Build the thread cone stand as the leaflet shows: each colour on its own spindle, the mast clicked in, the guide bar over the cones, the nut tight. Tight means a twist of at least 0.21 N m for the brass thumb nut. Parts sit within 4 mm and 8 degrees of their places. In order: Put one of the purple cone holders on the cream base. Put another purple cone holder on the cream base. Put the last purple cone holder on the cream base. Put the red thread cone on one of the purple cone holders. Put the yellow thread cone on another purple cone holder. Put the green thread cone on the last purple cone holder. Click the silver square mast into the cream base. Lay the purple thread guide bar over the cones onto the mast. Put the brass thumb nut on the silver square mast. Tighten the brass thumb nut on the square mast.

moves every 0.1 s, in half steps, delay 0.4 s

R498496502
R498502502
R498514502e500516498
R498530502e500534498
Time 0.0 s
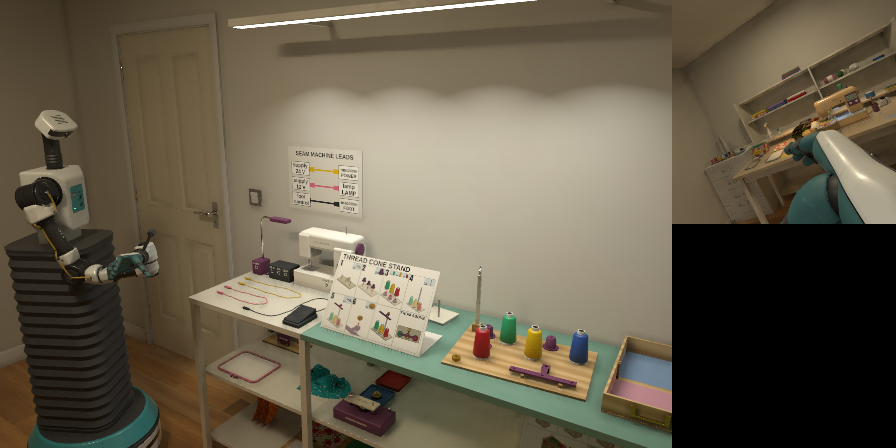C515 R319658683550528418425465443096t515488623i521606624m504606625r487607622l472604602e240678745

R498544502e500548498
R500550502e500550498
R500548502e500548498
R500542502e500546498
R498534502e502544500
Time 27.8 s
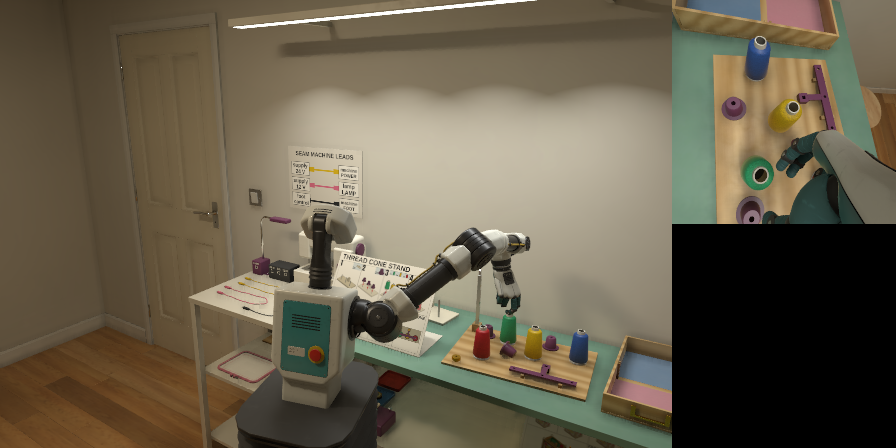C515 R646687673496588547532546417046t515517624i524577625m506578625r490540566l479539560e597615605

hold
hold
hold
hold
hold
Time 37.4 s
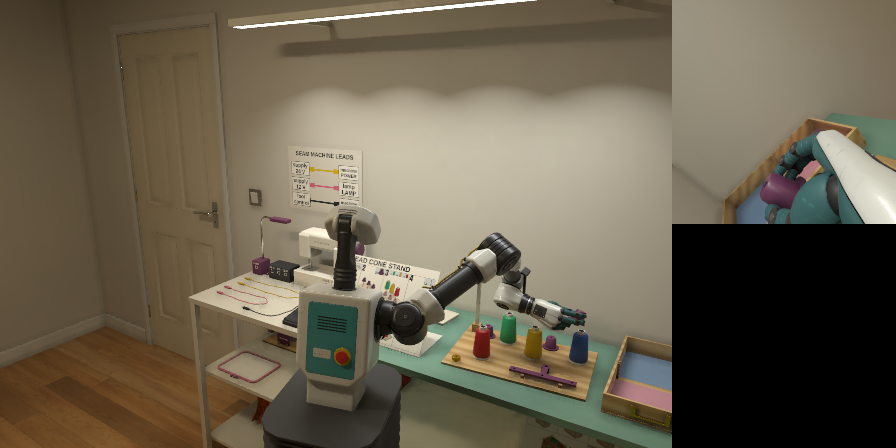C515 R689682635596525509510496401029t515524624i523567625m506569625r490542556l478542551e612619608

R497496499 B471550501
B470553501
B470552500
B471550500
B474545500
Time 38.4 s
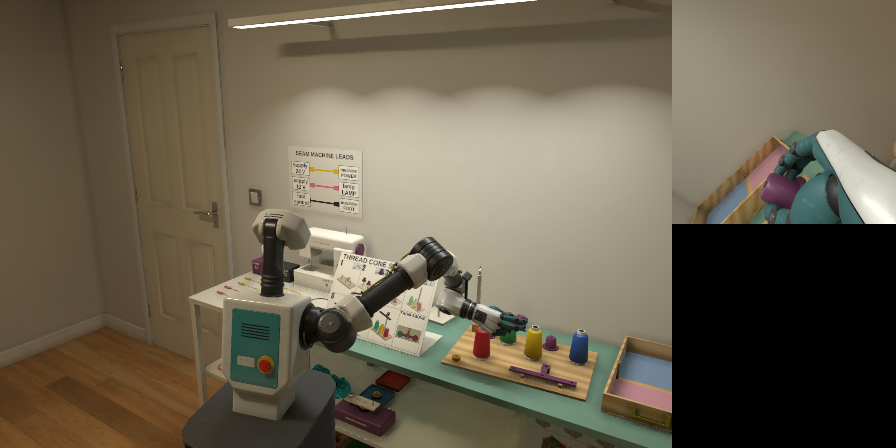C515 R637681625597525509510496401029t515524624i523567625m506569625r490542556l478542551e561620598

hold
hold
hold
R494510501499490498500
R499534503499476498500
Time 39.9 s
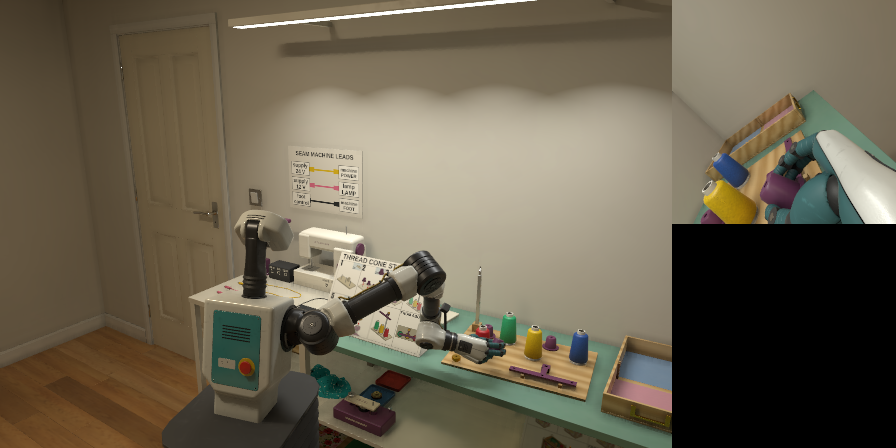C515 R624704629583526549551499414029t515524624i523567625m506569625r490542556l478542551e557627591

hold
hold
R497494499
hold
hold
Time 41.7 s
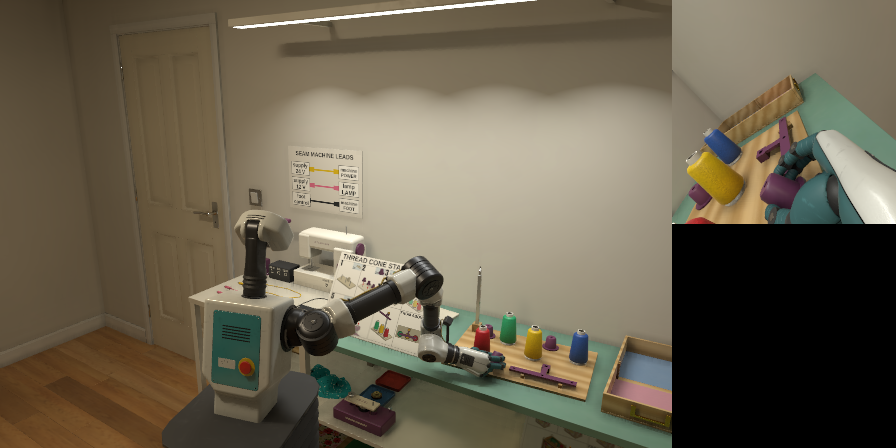C515 R625716631580531552555500417029t515524624i523567625m506569625r490542556l478542551e557633598

Rt501511498i500495499m500496499
R497496497t501500500i500499500m500499500
Rt500498500i500502500m500502500
R495494498t500496500i500504500m500504500
R495494498t500493500i500510500m500509500r500499502l500499501
R494496496t500494500m500507500r500497503l501497503
Rt500497500i500505500m500504500r500499506l500498504
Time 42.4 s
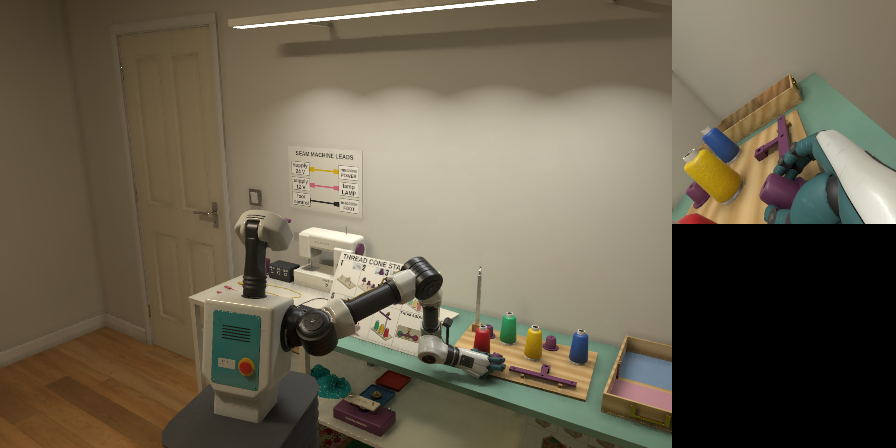C515 R625717631579531552555500417031t515522624i524567625m506569625r490542556l478542551e557634600

R494496496r500500504l501499506
R487492491r500500503
R478490486r500500502l501499504
R472482482r500500502l500500502
R469472479r500500502
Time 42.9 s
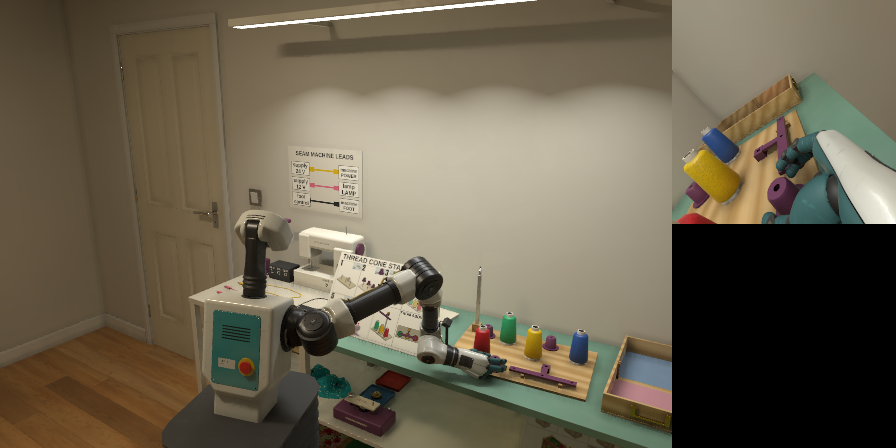C515 R624717630579531552555499417046t515516624i524577626m506577625r490540561l478540554e557634599

R471452480r500500502l500500501
R475438483r500500502
R482438489
R485450491
R491470495
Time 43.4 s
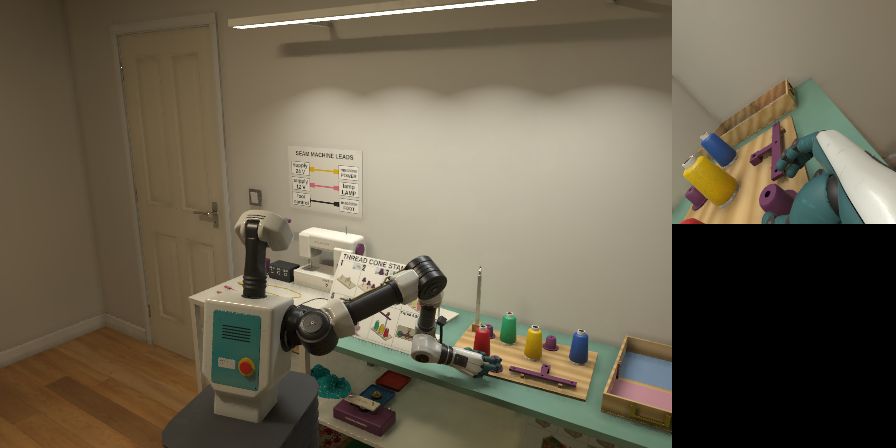C515 R618713627579531552555499417046t515516624i524577626m506577625r490540564l478539559e558631593

hold
hold
hold
hold
R499494498493500510500
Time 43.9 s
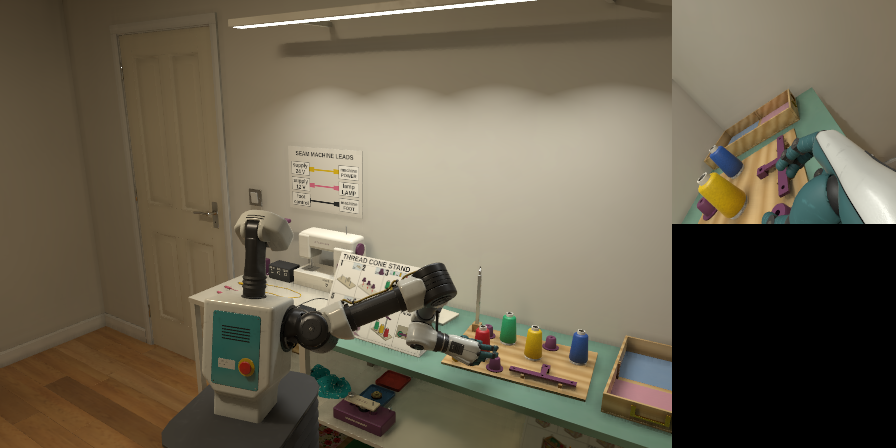C515 R615702624579531552555500417046t515516624i524577626m506577625r490540566l478539560e561629573

R500492500488500521500
R503490501480500533500
R506490504474500540500
R510490507472498544500
R510490508470498545500
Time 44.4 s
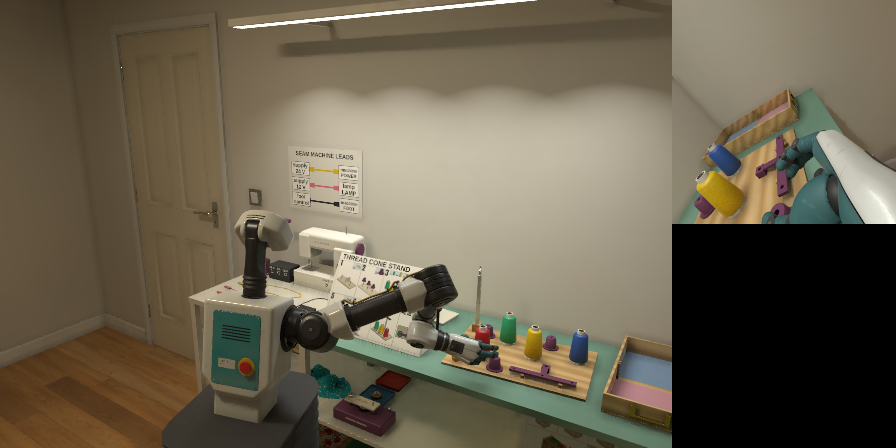C515 R615702624578536551555499416046t515516624i524577626m506577625r490540566l478539560e562629571

R508494507470498545500
R508498507472498544500
R504504505478498534500
R503506503485498525500
hold
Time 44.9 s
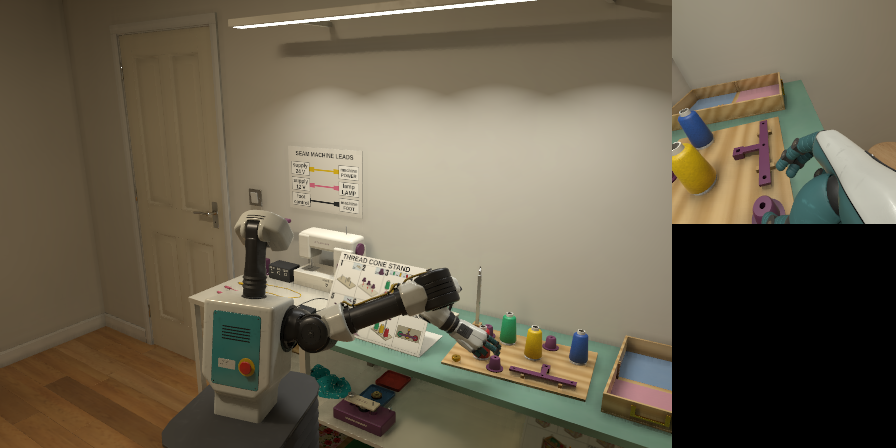C515 R617702625558572538555500417046t515516624i524577626m506577625r490540566l478539560e561628563

R497498499497500503500
hold
hold
hold
R505512502
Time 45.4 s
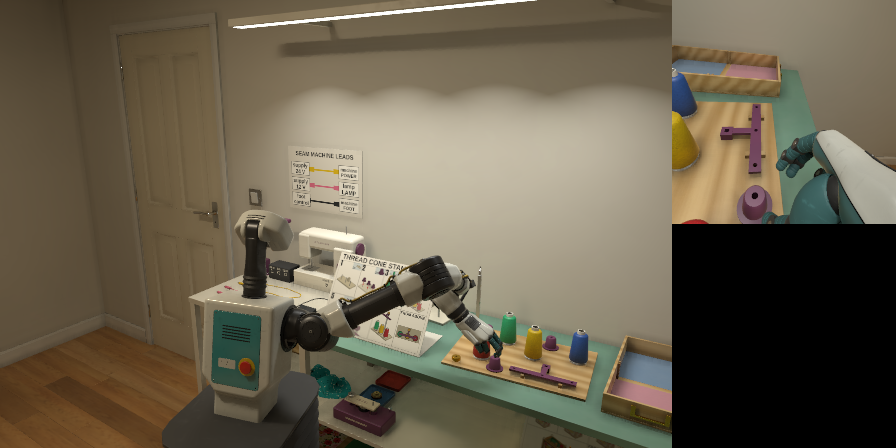C515 R618704626539588527556500417046t515516624i524577626m506577625r490540566l478539560e559623571

R512528508
R519542513
R523546516
R520540515
R513528509
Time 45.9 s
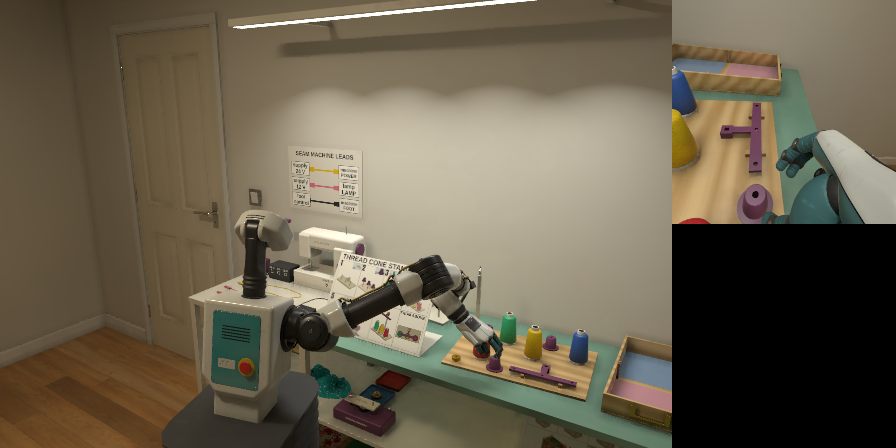C515 R618706627539588526556500417046t515516624i524577626m506577625r490540566l478539560e559623572

R506512504
hold
R497496499
hold
hold
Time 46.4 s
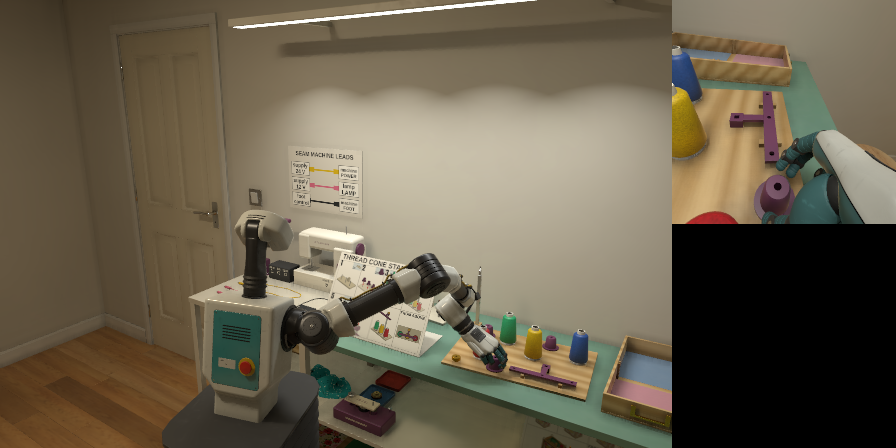C515 R624717630539588526556500417046t515516624i524577626m506577625r490540566l478539560e559626584

hold
Rt500505500i500495500m500495500
hold
Rt500505500i500495500
Rt500504500i500494500m500496500
Rt500504500i500494500m500496500
Rt500504500i500494500m500496500
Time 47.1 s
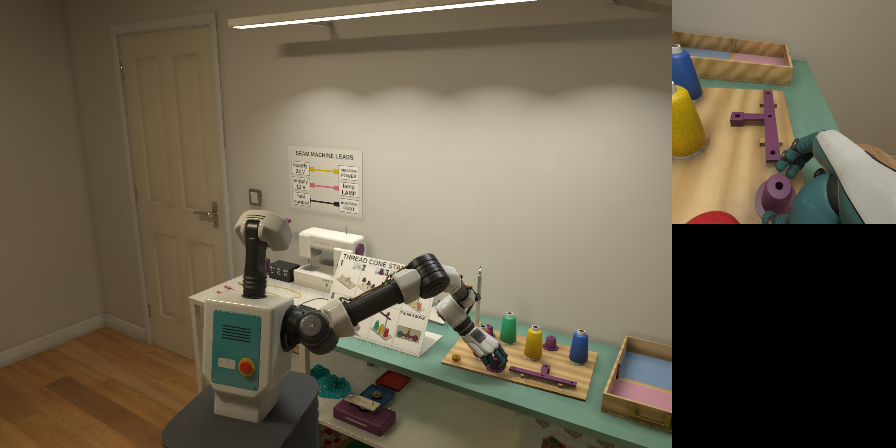C515 R624717630539588526556500417041t515518624i524575626m506575625r490540566l478539560e559627585

Rt500504500i500494500m500496500
Rt500499500i500499500m500496501
Rm500496500
Rt500502499i499498499m500499500
Rt501512498i499493499m500498499r500500499l500500499
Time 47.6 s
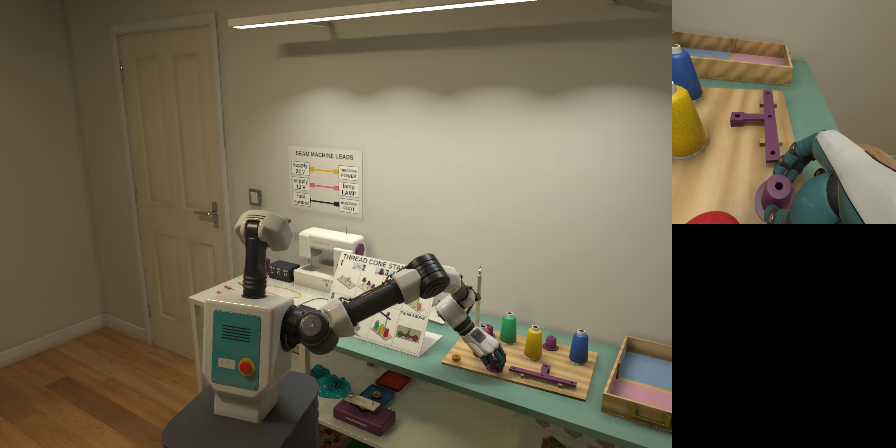C515 R624717630539588526556500417029t515523625i524567626m506569625r490540566l478539560e559627585

Rt501518496i499490498m500495498r500500497l501500497
Rt501518496m500494497
Ri499489497m500493497r500500497l501501497
R499498498t502517496r500500497l501500497
Rt502518496l500500498
Rr500500497l500500498
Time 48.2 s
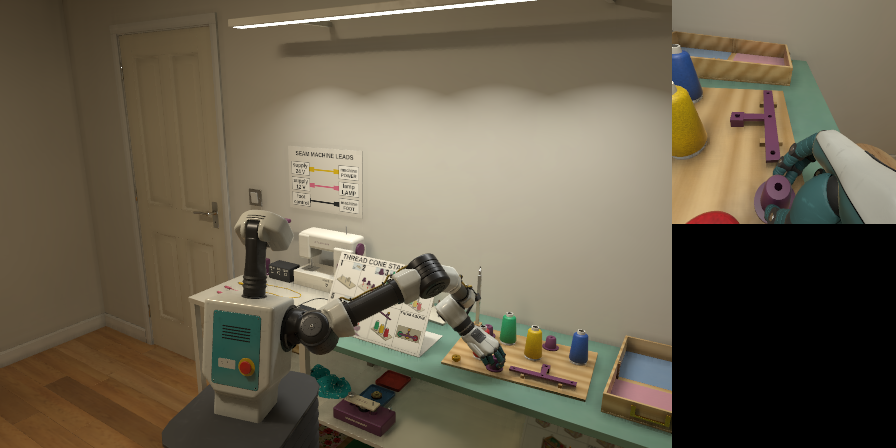C515 R624717630539588526556500417027t515524624i524566626m506566625r490540565l479539559e559627585

Rt502520495i498489497m499492497r500501497l500500498
R497494499t503521494i498488496m499491497l500501498
R497476499t503523493i497487495m499490496r500501498l500501498
R497452499
R497422497500502500500r500501499l500501499
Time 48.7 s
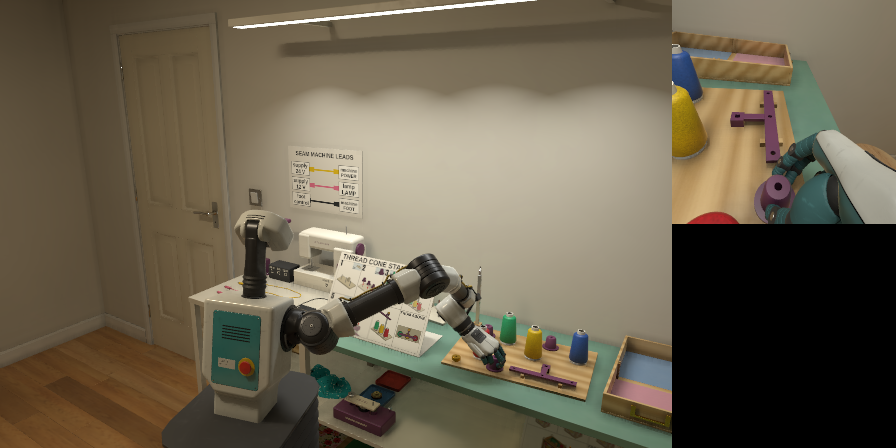C515 R624717630539588526556500417026t515525625i525565626m507566625r490540560l479540554e559627585

R497404493499504498500l500501499
R496388486497512497500
R494380477494520496500i498486496r499501499
R489376470491526495500
R484374465492528497500
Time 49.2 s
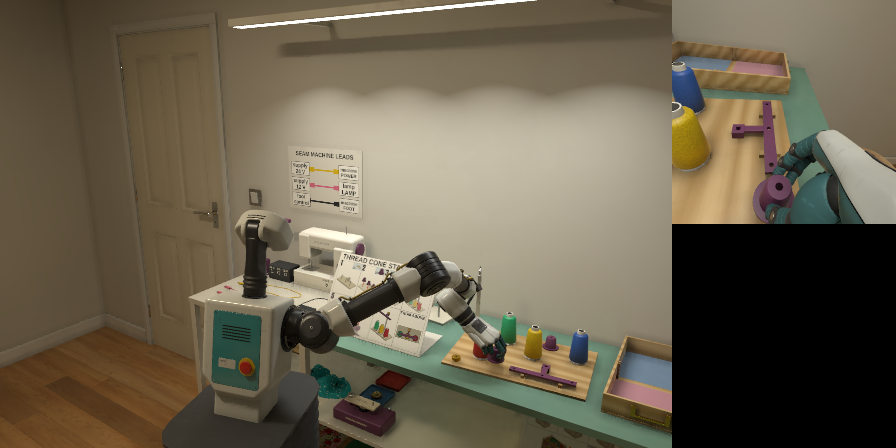C515 R624706630539588526555500417025t515525624i524565625m506565625r490541557l478541552e558624581

R475380461493528499500
R468382458496528500500
R464394459496526502500
R466406463497522503500
R471428469497518503500
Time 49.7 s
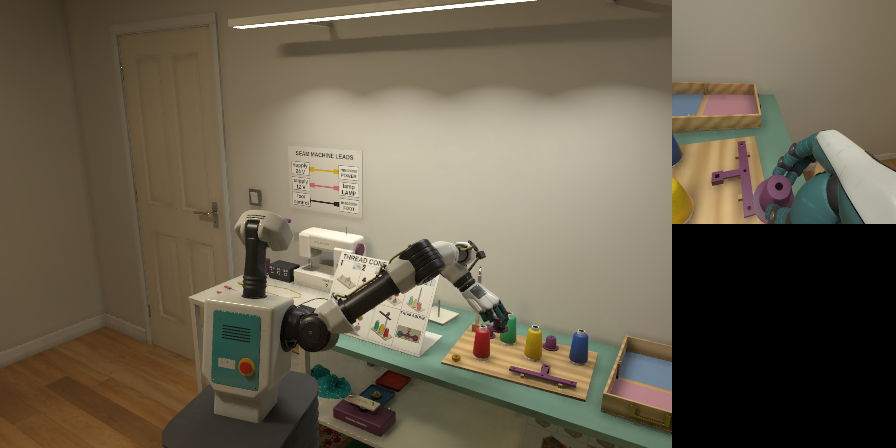C515 R622676623545588513538494408025t515525624i524565626m506565625r490542556l478542551e553613575

R477450478498512501500
R486474489498506501500
hold
R497496499
hold
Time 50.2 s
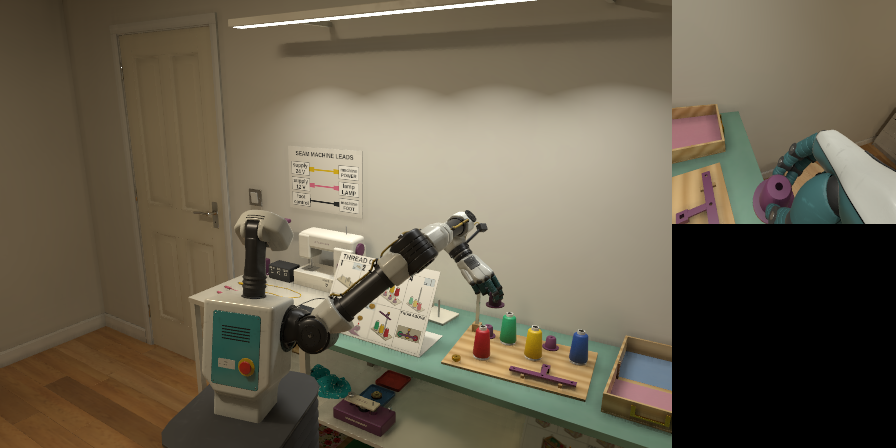C515 R614653613545589502520492402025t515525624i524565626m506565625r490542556l478542551e547605571

hold
hold
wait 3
B501499503
B505498511
R497498499 B510495523
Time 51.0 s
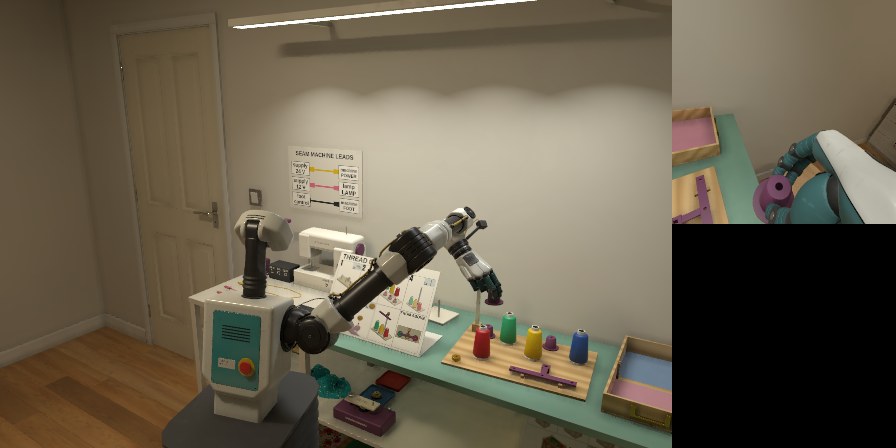C515 R613651612545590501519491402025t515525624i524565626m506565625r490542556l478542551e546604570

B515492535
B520490547
B524489557
B527487564
B529486570
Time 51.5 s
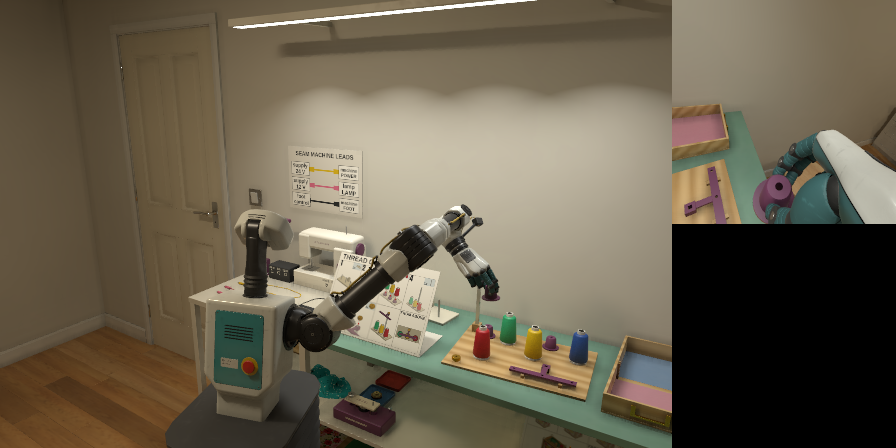C515 R613651623545589503523492403025t515525624i524565626m506565625r490542556l478542551e548604576

B531486573
B532486575
B533485576
B531486573
B529487568
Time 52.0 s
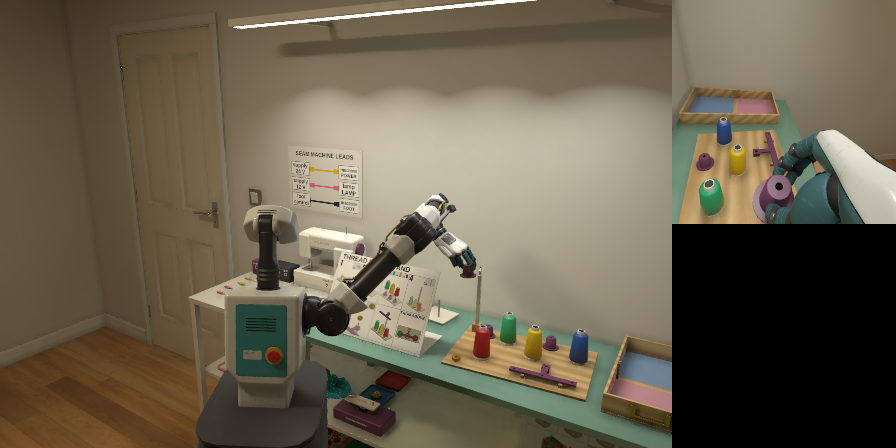C515 R606652675543590513545491411025t515525624i524565626m506565625r490542556l478542551e553604611

B526488562
B522489553
B519491545
B514493533
B508495520
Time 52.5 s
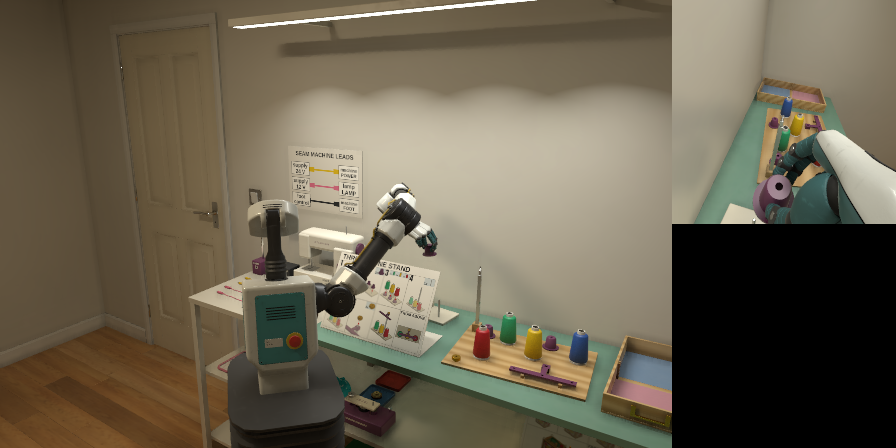C515 R583652732538590524568491427025t515525624i524565626m506565625r490542556l478542551e549604656

B503498508
hold
hold
hold
hold
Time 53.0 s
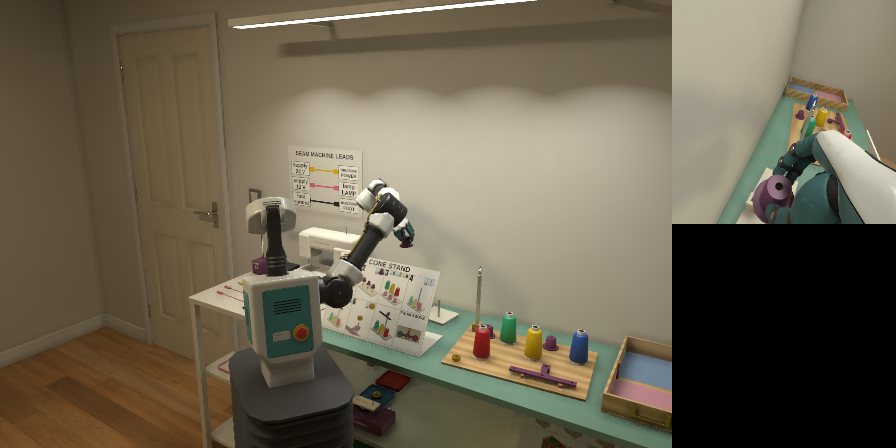C515 R567652755534590528576491436025t515525624i524565626m506565625r490542556l478542551e542604679

hold
hold
hold
R492516498502502501500
R485542500504506501500
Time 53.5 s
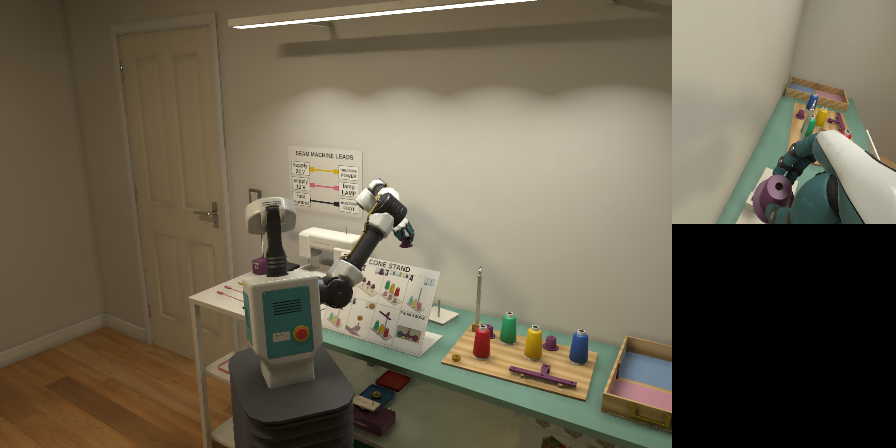C515 R567652755534590529576491436025t515525624i524565626m506565625r490542556l478542551e542604679

R479572503506512502500
R473592501506516502500
R470606494507518504500
R469610484507520504500
R473604476505520503500
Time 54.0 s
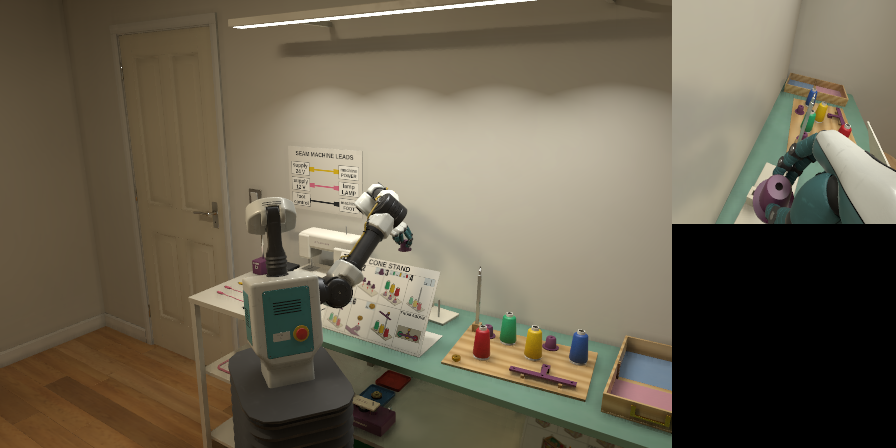C515 R565658755535589529575493434025t515525624i524565626m506565625r490542556l478542551e542605681

R476592473505520503500
R481568476503516503500
R486544482502512501500
R493520488
hold
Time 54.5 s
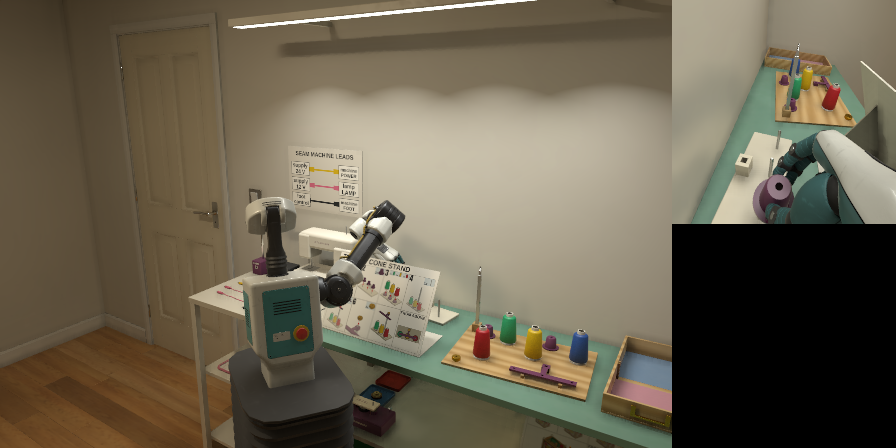C515 R558686753538588528562498422025t515525624i524565626m506565625r490542556l478542551e542613689

R499496498
hold
hold
hold
R517498507499500502500
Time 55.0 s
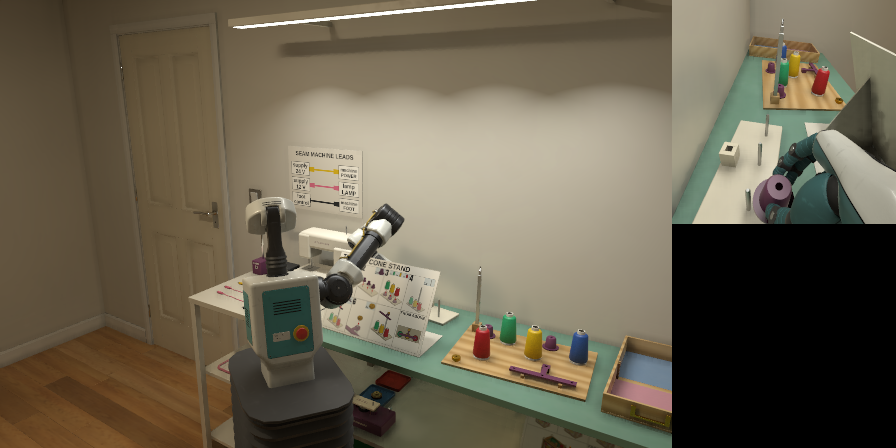C515 R556695750539588526556499417025t515525624i524565626m506565625r490542556l478542551e541616693

R535502516497500503500
R546506521497500505500
R540510519497500505500
R526514511
R510520503
R501528498i498485495m500491497r500501500
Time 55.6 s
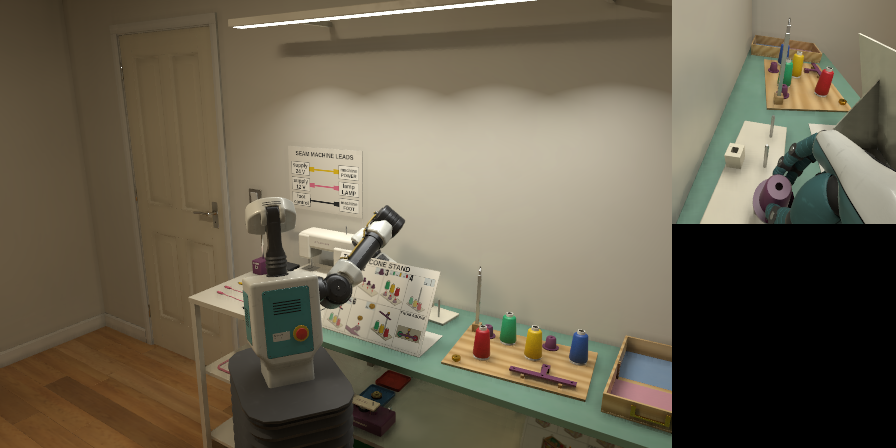C515 R561696752538589525556499417025t515525624i524565626m506565625r490542556l478542551e542618693

R497540497
R499552498
R499560498
R499554496500500500500
R499542496
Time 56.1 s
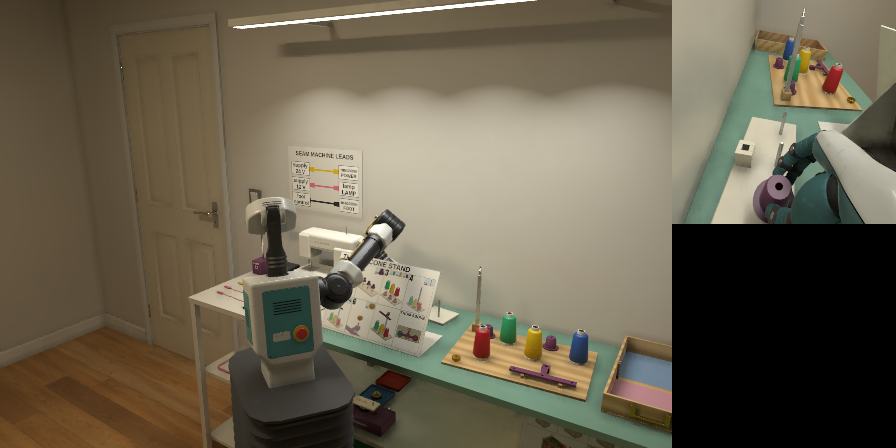C515 R565702755536590524556499417025t515525624i524565626m506565625r490543556l478542551e543622696

R499520498
hold
hold
Rt503517496i498489497m500493498
Rt501506499i499496499m500498499
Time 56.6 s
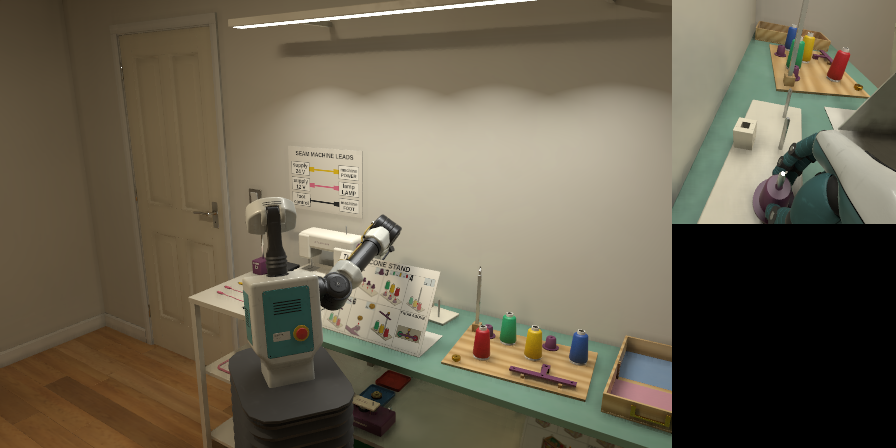C515 R565716755536590523556499417025t515525624i524565626m506565625r490543556l478542551e540628701

Rt500499500i500501500m500501500
Rt500497500i500503500m500503500
Rt500495500i500505500m500505500
Rt500490500i500513499m500512500r500499502l500499501
Rt500493500i499510500m500509500r500498506l501498505
Rt500497500i499505500r500499504l500499504
Rl500499503
Rr500500502l500500502
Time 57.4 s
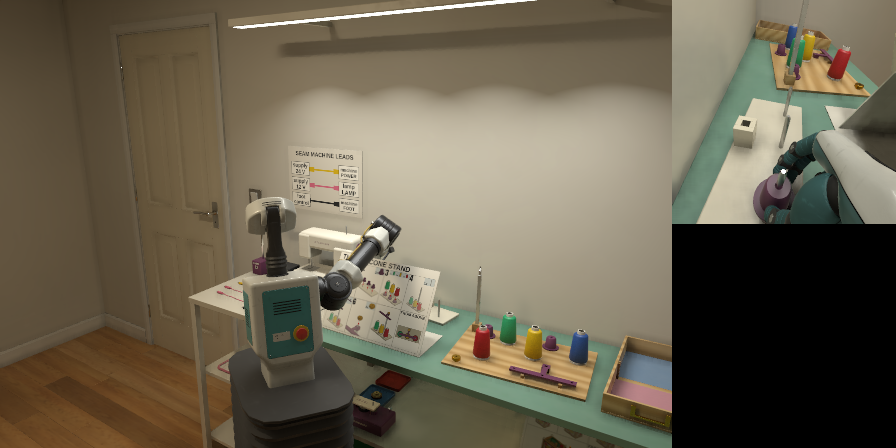C515 R565716755536590524556499417032t515522624i525569626m506568625r490543556l478542551e540629701

hold
Rr500500502l501500502
R497492495r500500502
R490478491r500500502l500500502
R483458485r500500502l500500502
R476434483500498500500
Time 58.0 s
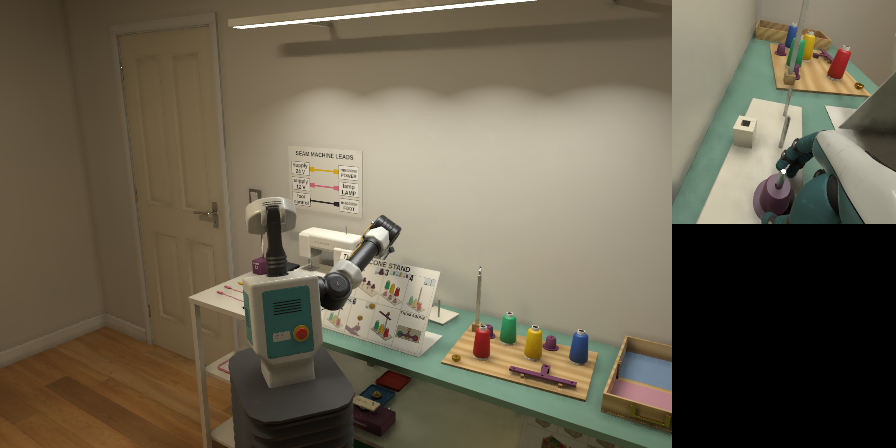C515 R565716755536590524556499417047t515516625i524577626m506577625r490541563l478540557e540629701

R474416489500492500500r500499501
R491408518499480498500
R514406549498466493500r500499501
R526404565496458491500
R531400564497458489500
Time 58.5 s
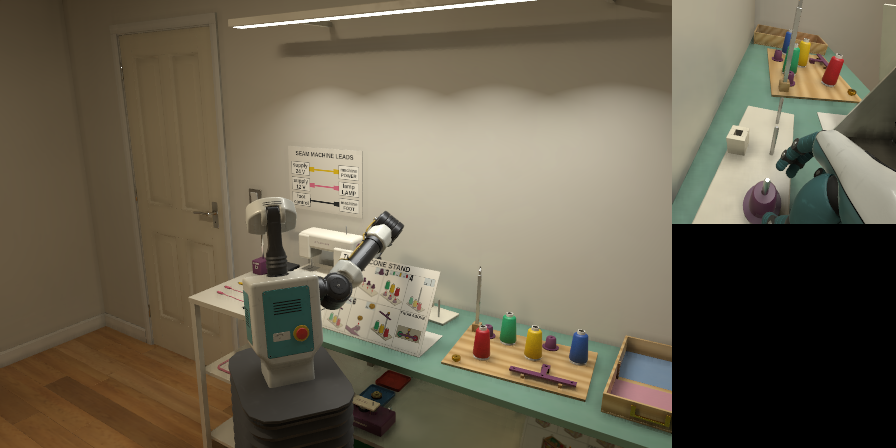C515 R562707753535590524557499418047t515516625i524577626m506577625r490541565l478539559e542624698

R531394554495460486500
R529392545494462484500
R526398536492466483500
R521408528492472483500
R518430519495480486500
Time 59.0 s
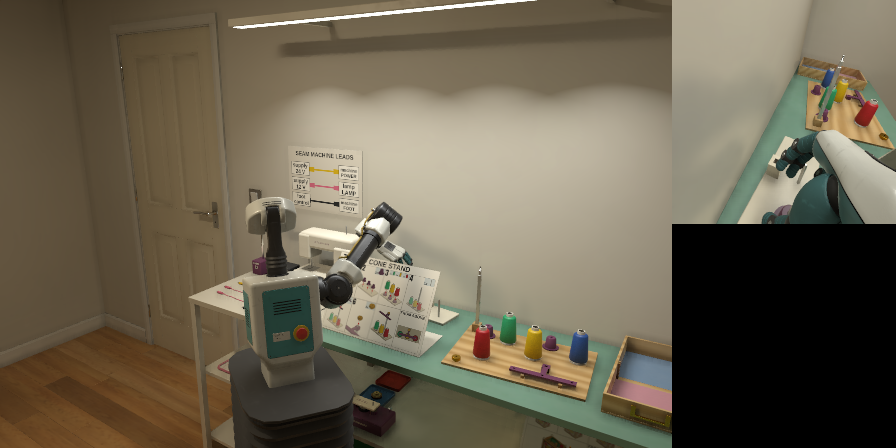C515 R566682766532589532580493440047t515516625i524577626m506577625r490540566l478540560e540615693

R511448511496486491500
R505472503
R501488498501498498500
hold
R499498498
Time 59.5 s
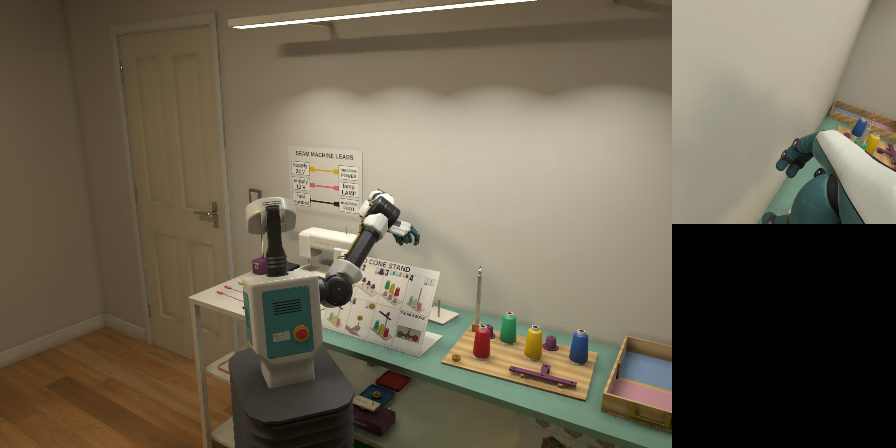C515 R572660775535587535590479463047t515516625i524577626m506577625r490540566l478540560e537609689

hold
hold
B499499497
B495495487
B490490474
B486485460
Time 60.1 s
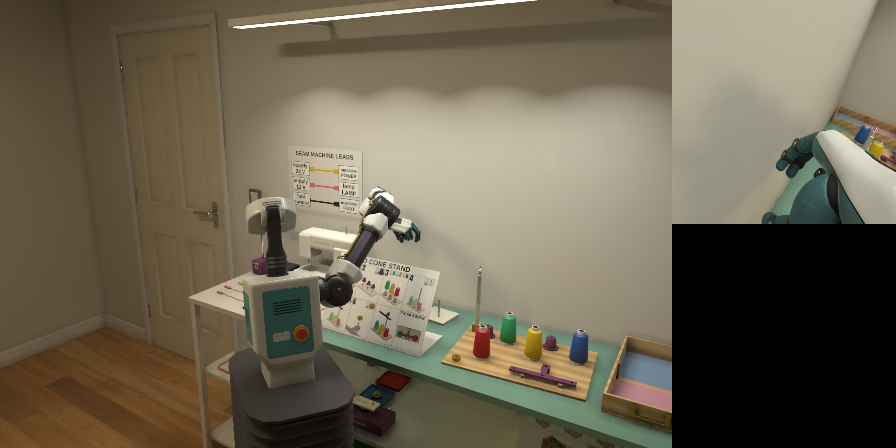C515 R573658776535587535591478465047t515516625i524577626m506577625r490540566l478540560e537608689

B481481449
B477478439
R497494495 B474475432
B473474428
B472474426
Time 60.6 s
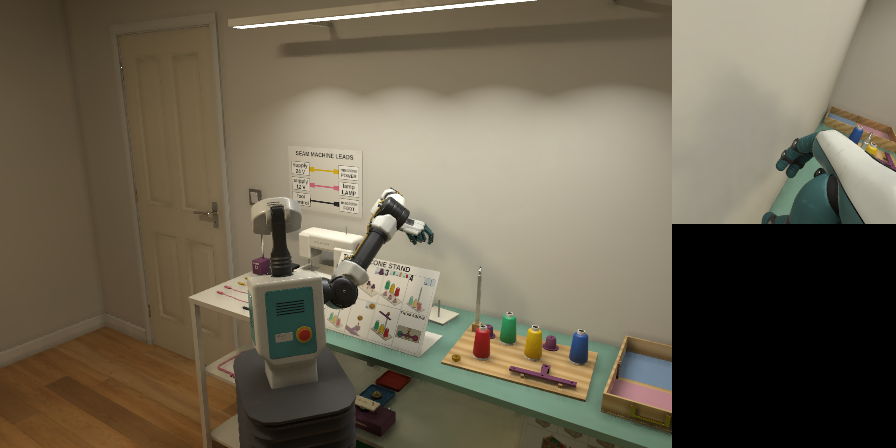C515 R590658764538587532588477458047t515516625i524577626m506577625r490540566l478540560e548609680

B473475428
B475476433
B477478439
B481482449
B486486461
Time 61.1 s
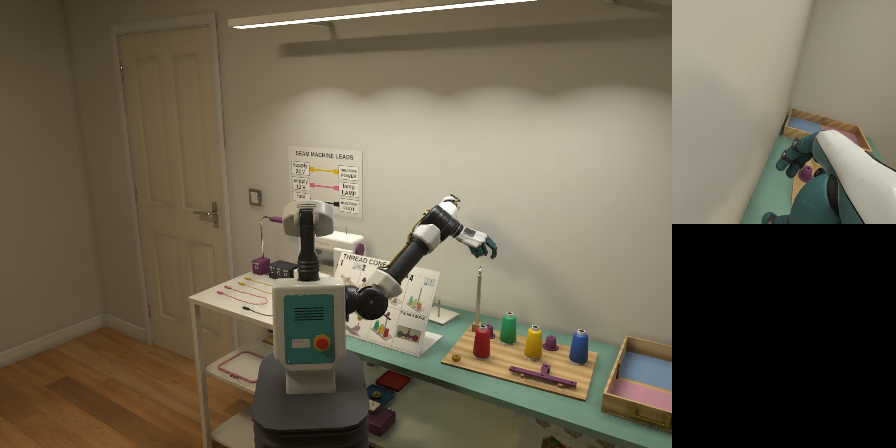C515 R642658716545587522574478437047t515516625i524577626m506577625r490540566l478540560e580608645

B490490473
B496495488
hold
hold
hold
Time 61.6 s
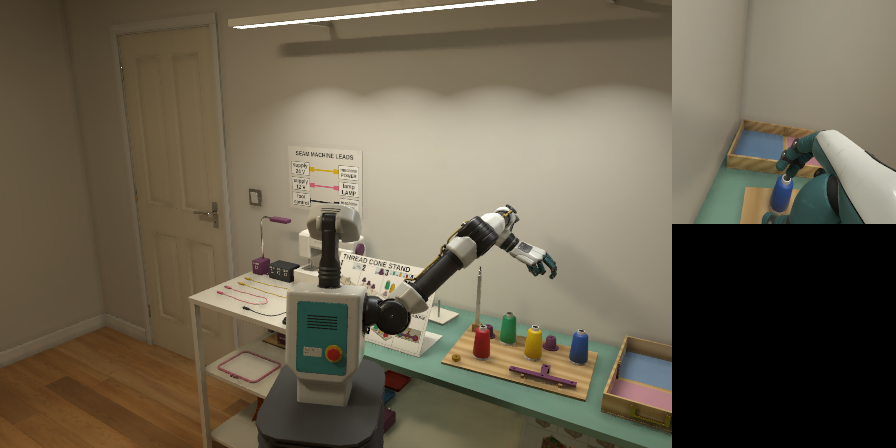C515 R674658667548587512559478423046t515516625i524577626m506577625r490540566l478540560e598608612

hold
hold
hold
hold
R501516497499496504500
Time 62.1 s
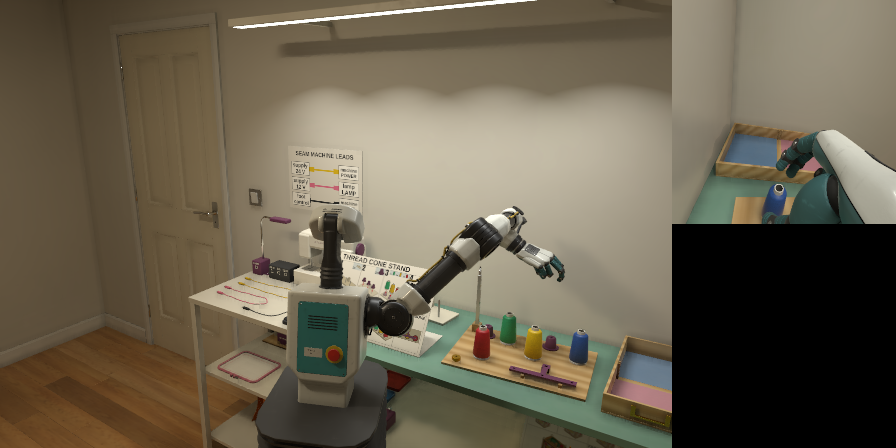C515 R677658662549587511558477421046t515516625i524577626m506577625r490540566l478540560e600608608

R507540496499492509500
R515572493498486515500
R517590493500482519500
R514608491501480523500
R510614491501478525500
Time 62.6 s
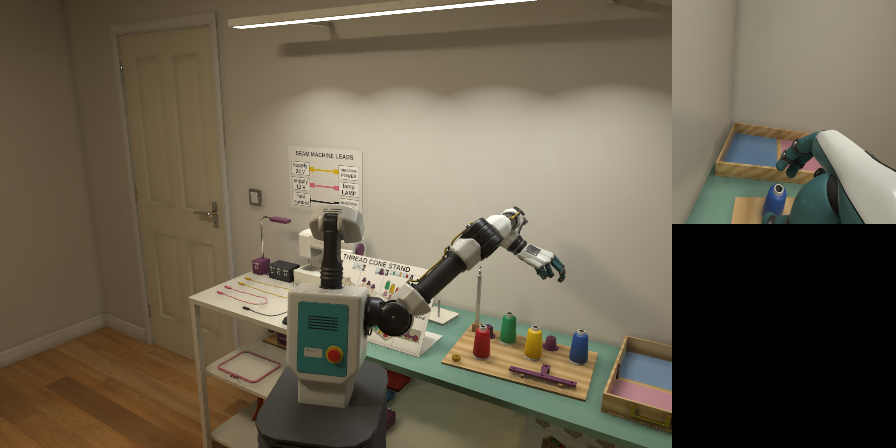C515 R677659662548587511559478422046t515516625i524577626m506577625r490540566l478540560e601609608

R503608491503478522500
R499596490504480520500
R498572492502486514500
R496548493501490510500
R495520497
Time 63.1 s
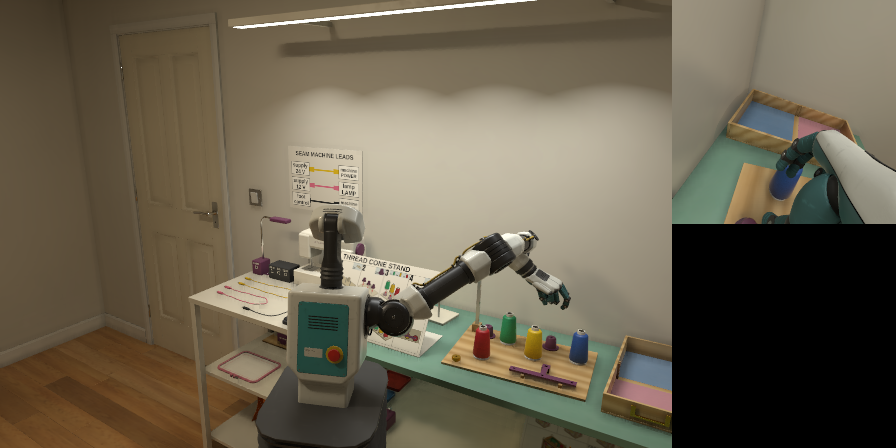C515 R681685661529594517573489432046t515516625i524577626m506577625r490540566l478540560e609619603

R495504497
hold
R497496497
hold
hold
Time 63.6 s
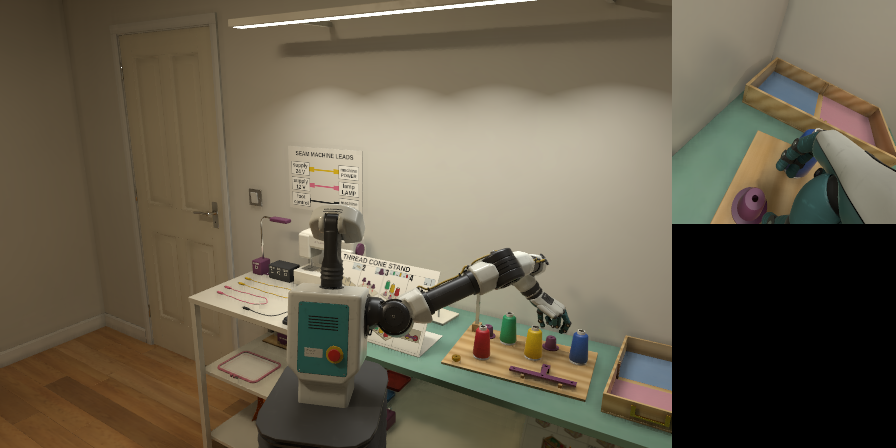C515 R680703660515597521581500442046t515516625i524577626m506577625r490540566l478540560e614628600

R499512504
R503528510
R504544513502500499500
R505550515
R506544511
R504532507
R501514502
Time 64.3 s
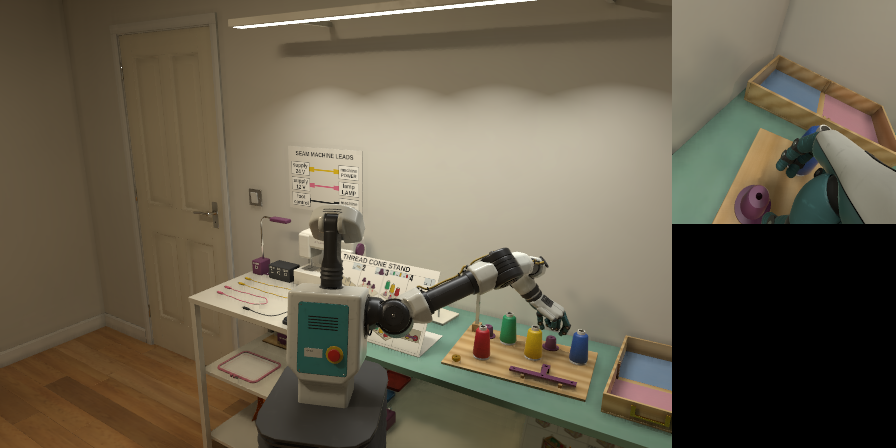C515 R681706661515597521581500441046t515516625i524577626m506577625r490540566l478540560e614629603

hold
hold
hold
hold
Rt500505500i500494500m500495500
